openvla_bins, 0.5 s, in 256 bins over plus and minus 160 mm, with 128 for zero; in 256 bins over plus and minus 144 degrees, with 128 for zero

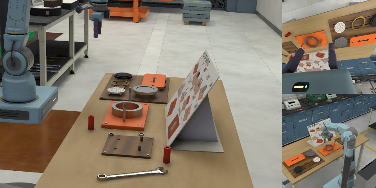R -178 -265 1957, -5 95 30, 8 -30 95, 72. Base. Camera 641, 4 -95 -30

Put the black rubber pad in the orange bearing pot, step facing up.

144 149 219 128 128 128 255 128 128 128
